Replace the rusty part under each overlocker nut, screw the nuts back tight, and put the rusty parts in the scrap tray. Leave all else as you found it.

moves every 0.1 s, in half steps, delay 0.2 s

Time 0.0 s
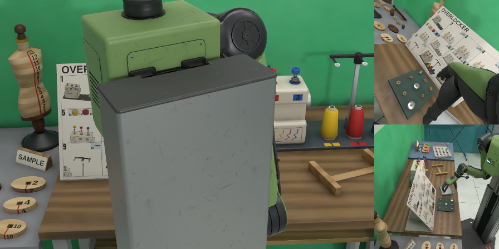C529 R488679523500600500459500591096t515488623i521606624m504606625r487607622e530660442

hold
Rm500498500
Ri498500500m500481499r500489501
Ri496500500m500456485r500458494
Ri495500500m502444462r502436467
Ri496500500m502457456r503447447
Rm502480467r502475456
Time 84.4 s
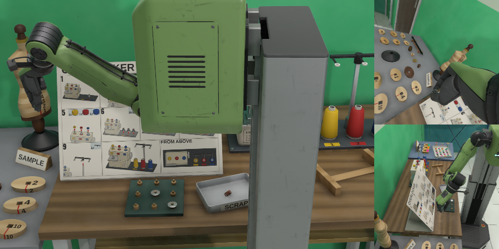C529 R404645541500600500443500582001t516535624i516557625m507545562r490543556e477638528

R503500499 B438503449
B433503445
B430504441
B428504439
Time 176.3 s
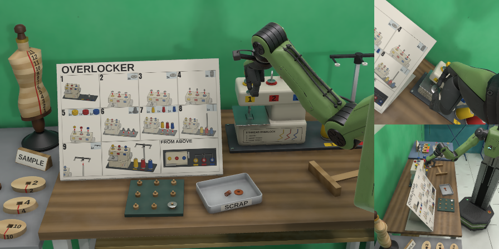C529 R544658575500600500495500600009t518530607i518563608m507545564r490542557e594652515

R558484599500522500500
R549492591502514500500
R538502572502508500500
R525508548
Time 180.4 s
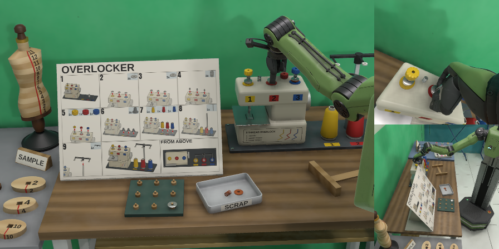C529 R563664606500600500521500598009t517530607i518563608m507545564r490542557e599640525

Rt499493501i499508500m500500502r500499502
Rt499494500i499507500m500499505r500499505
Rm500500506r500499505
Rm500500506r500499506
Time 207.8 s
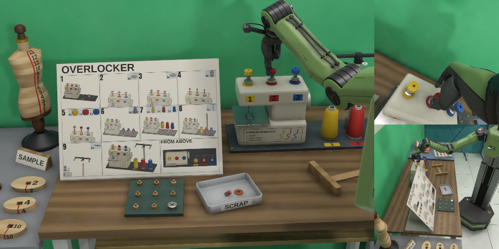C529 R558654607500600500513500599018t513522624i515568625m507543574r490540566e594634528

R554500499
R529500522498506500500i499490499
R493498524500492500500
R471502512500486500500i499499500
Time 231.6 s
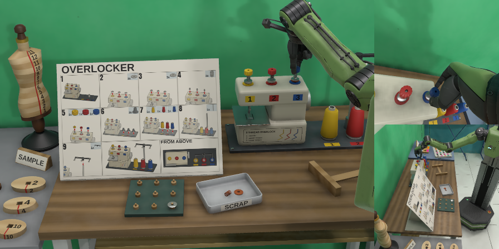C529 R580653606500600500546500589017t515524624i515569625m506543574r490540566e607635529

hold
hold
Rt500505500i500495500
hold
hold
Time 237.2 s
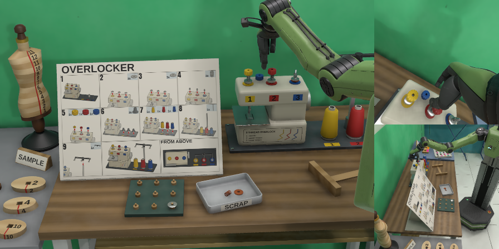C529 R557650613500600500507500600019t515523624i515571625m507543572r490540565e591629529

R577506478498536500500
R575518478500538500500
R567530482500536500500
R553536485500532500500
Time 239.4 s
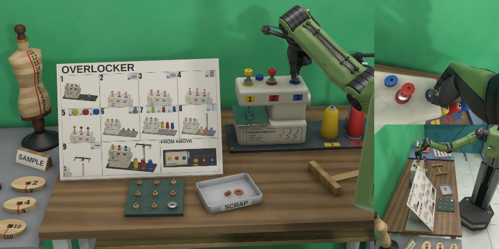C529 R580658607500600500548500588007t515530624i515561626m507543574r490540566e608637528

Rt500504500i500498500
Rt499500500i500497499
Rt500504498i501493497m500500499r500500499
Rt501508497i502489496m500500497r500500497
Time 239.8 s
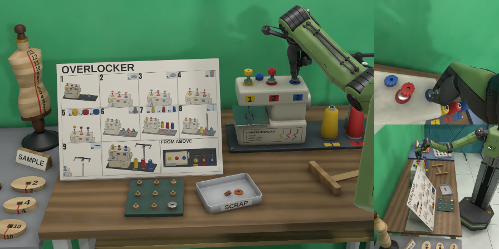C529 R580658607500600500548500588002t515533624i516556627m507543574r490540566e608637528

hold
Rm500500497r500500497
Ri501491497m500500497r500500497
Rm500500497
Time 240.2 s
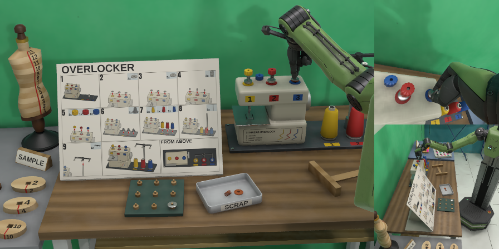C529 R580658607500600500548500588001t515533624i517555626m507543572r490540563e608637528

Rm500500497r500500497
R498494500
R500484500m500500497r500501497
R500474498500498500500
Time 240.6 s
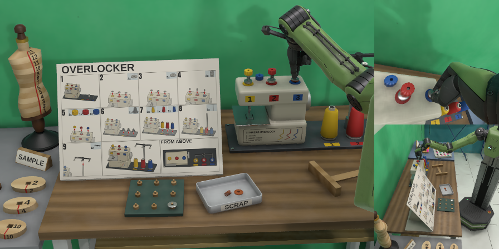C529 R580658607500600500548500588001t515533624i516555626m507543569r490540560e608637528

R500466498
R498464500500496500500m500500497r500501498
R498462500500496500500
R494474508500492500500
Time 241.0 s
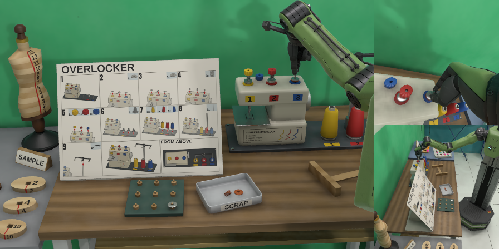C529 R580654607500600500547500588001t515533624i516555626m507543566r490541557e608636529

R483494521500486500500m500501499r500501499
R474524533500480500500
R468546538500478500500
R474554533500482500500
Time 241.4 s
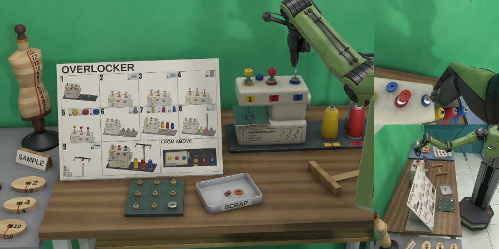C529 R579649609500600500542500591001t515533624i516555626m507544563r490542556e606633530

R485546517
R496534504
R500522500
R500512500
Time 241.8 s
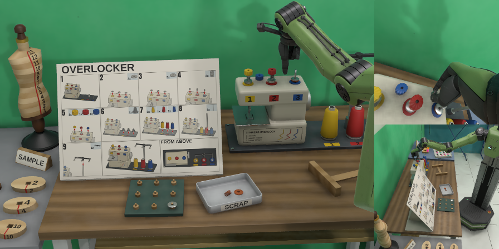C529 R574658615500600499531501595002t515533624i516555626m507544563r490543555e601633530

hold
hold
hold
hold
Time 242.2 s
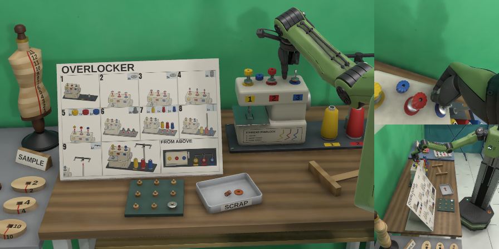C529 R574662615500600500531500595002t515533624i516555626m507544563r490543555e602634529

Rt501504499i501496499
Rt501500500i500499500
Rt500498500i500501500
Rt500497500i500502500
Rt500496500i500504500
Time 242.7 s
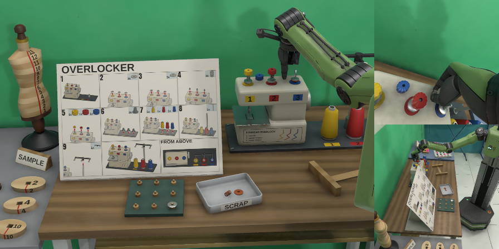C529 R574662615500600500531500595003t516532624i516556626m507544563r490543555e602634529

Rt500494500i499510499m500500502r500499503
R500494500t500496500m500499505r500498506
R500484500t500499500m500499504r500498508
R500476498m499499507r500498506
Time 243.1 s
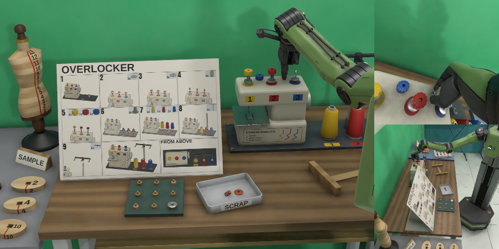C529 R574662615500600500531500595011t515527624i516562625m507544564r490542557e602634529

R500474498r500499505
R500480500m500500505
R500486500
Rm500500502
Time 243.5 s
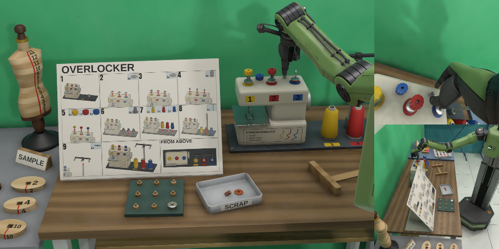C529 R574657615500600500531500595013t516527624i515567625m506543571r490540565e602633530

Rm500501502
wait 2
R500500500t499499501i499501501
Rt499491502i499511502
Rt499477502i499525502
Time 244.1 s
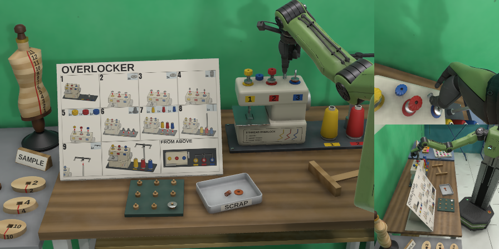C529 R574656615500600500531500595013t516527624i515567625m507544574r490540566e601632530

Rt500467499i500533498
Rt501469497i501528496
hold
Rt500491498
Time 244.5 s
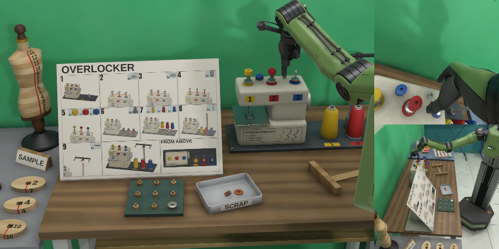C529 R574656615500600500531500595053t515502626i514595626m507544574r490540566e601632530

hold
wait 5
R504500492500504500500t500508501i500485502
R511502485500508500500t500512502i500481497
R517504479500512500500t500513501i500483495
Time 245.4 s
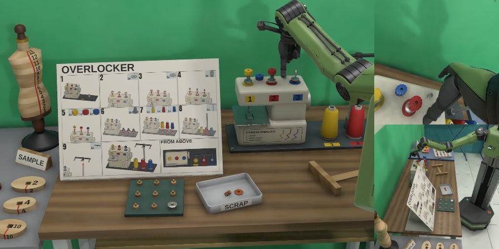C529 R574656615500600500531500595072t515488623i515605623m507544574r490540566e601632530

R519506475500516500500t500511498i500487485
R520508473500518500500t500510492i501489486
R519510475500518500500t500512485i501490490
R515512481500514500500t501510484i501495496
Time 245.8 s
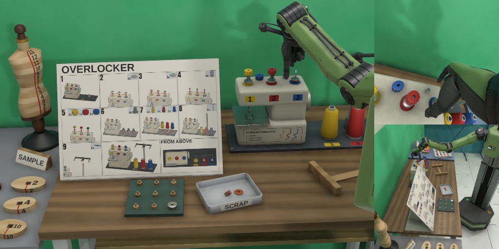C529 R577657611500600500539500592047t515502624i515584618m507544574r490540566e605635529

R511514487500510500500t501511489i500497499
R506516492500506500500t500501499i501497499
R504518494t499501502i501495499m500500498r500501499
R500518496t500502499i500498500m499500500r500500501
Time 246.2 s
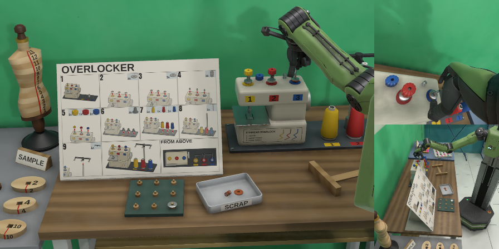C529 R580659607500600500548500588028t516516608i516574608m507544574r490540566e608638528

R500516498t501502497r500500501
R500512500t501501497
R500510500500500500500t501504499
Rt500503499i500498499m501500499r500500499
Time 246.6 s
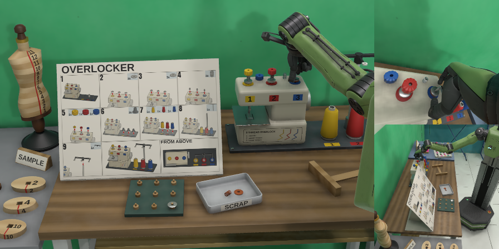C529 R581663606500600500549500587024t516519608i517571607m506544574r490540566e609640527

Rt500503500i500501500m501500500r500500499
Ri500499500
Rt500501500i500501500r500500501
Rt500504500i500496500r500500501
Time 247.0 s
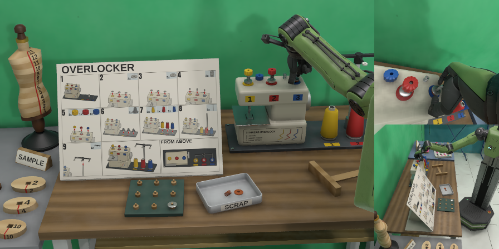C529 R581664606500600500549500587021t517522607i517571607m507544574r490540565e609640526

Rt501505500i501495500
hold
Rt501503500i501495500
Rt500502500i500495501
Rt500502500
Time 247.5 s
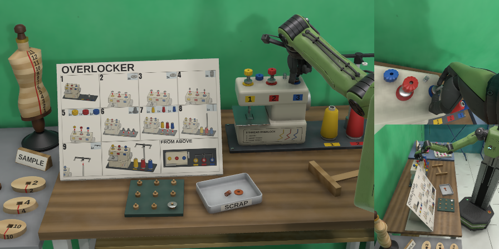C529 R581664606500600500549500587014t517526607i518566607m507544574r490540566e609640526

Rt500503500i500495500
Rt500503500i500500499
Rt500500499i500498499
Rt500502498i501496498m500500499r500500499
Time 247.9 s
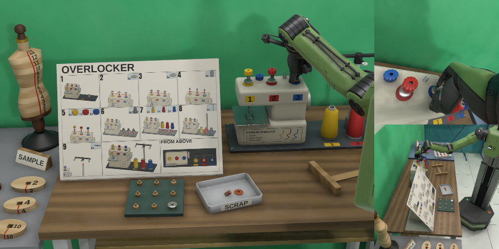C529 R581664606500600500549500587010t517529607i518562609m507544574r490540566e609640526

Rt500503498i501494498m500500497r500500497
hold
Rm500500497r500500497
Rm500500497r500500497
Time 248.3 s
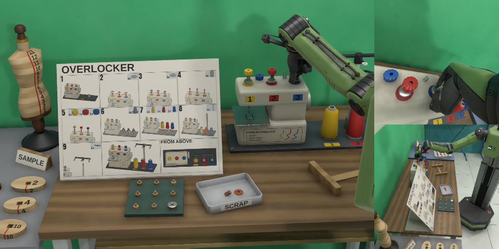C529 R581664606500600500549500587009t517529607i518563608m507544572r490540565e609640526

Rm500500497
R500498500m500500497r500500497
R500490500
R500480500m500500497r500501497
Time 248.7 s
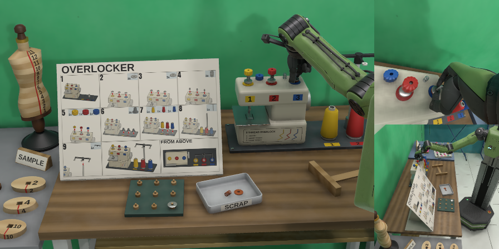C529 R581664606500600500549500587009t518529607i518563609m507544569r490540561e609640526

R500472500
R500466498
R500464498500498500500m500501498r500501499
R498464500
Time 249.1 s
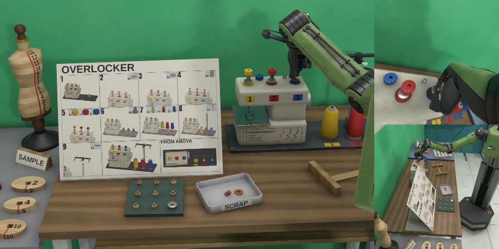C529 R581660606500600500549500587009t518529607i518563609m507544566r490541558e609639527

R492472496500496500500
R483482489500492500500
R463500478500486500500
R448520469498484500500
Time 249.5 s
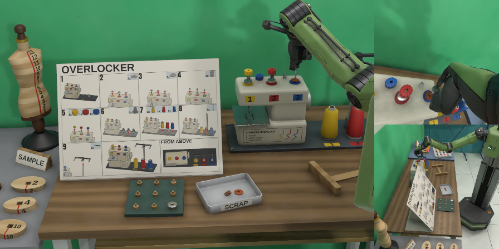C529 R580654606500600500547500588010t518529607i518563609m507545564r490542557e608636528

R446542467498482500500
R455554473500484500500
R473550484500490500500
R488536495
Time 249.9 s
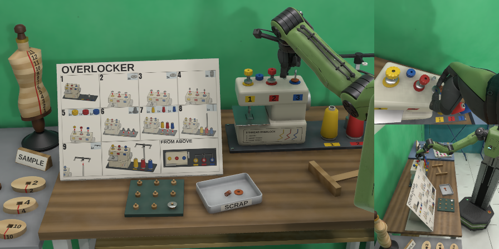C529 R570659600500600500537500593010t518529607i518563609m507545564r490542557e605641526

R498522500
R498514500
hold
hold
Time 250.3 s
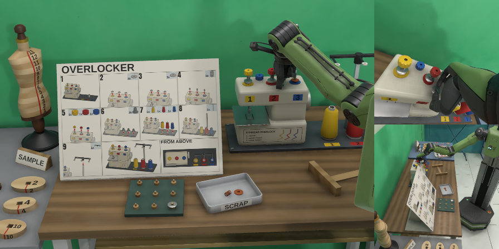C529 R568666599500600500534500594010t518529607i518563609m507545564r490542557e605645523

R500500500
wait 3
Rt500502499i501497499
R500500500t499500500i500499500
Rt500498500i500502500
Rt500497500i499503500
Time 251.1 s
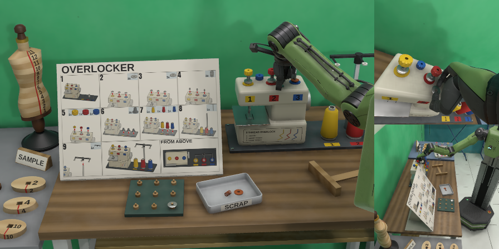C529 R568667599500600500534500594010t518529607i518563609m507545564r490542557e605645523

Rt500495500i499506500m500500501
Rt499494500i499508499m500499505r500499504
R500488500m500499507r500499505
R500474500m500499507r500498506
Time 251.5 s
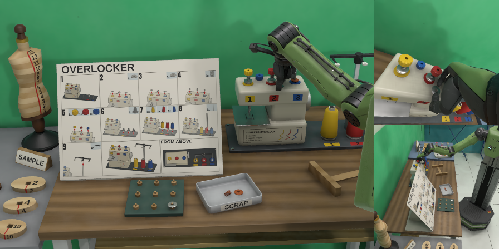C529 R568667599500600500534500594014t517526607i517566609m507545564r490542557e605645523

R504460502500502500500i500501500m499500505r500499505
R508454504500504500500
R514460507500506500500m500500502
R519472511500506500500
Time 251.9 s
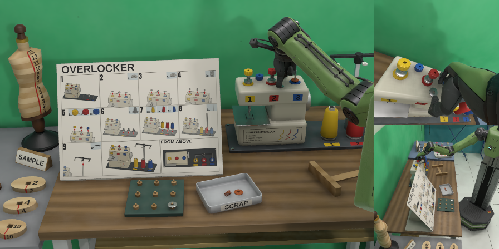C529 R568662599500600500534500594021t516522607i517572608m507544572r490540564e605643524

R525486513500508500500r500500501
R529496516500510500500
R533508518500512500500
R535516520500514500500
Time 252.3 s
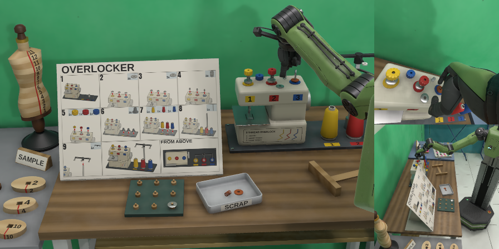C529 R572656601500600500538500592021t516522607i517572608m506544574r490540566e605640526

R533524518500514500500
R525528515502510500500
R516528509502506500500
R506526502
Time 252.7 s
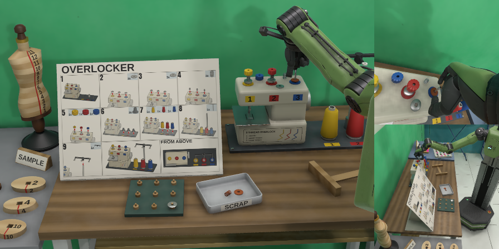C529 R579659605500600499547501588021t516522607i517572608m507544574r490540566e608638527

R502522498
R500516498
R500508500500500500500
hold
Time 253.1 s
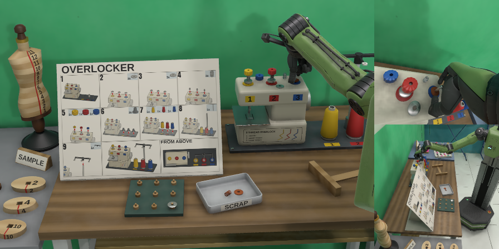C529 R581664606500600500549500587021t516522607i517572608m507544574r490540566e609640526

hold
hold
Rt501505500i501495500
hold
Ri501495500
